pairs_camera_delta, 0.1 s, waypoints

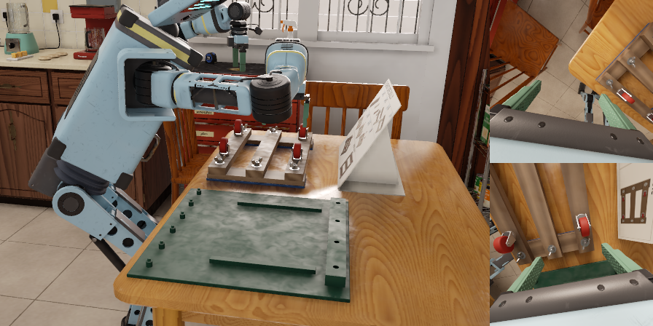R 118 -123 1553, -2 94 33, 98 7 -16, 110. L -23 -382 2051, -1 94 33, 24 33 -91, 110. Base. Camera 1338, 2 -94 -33

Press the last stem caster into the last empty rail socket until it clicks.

done
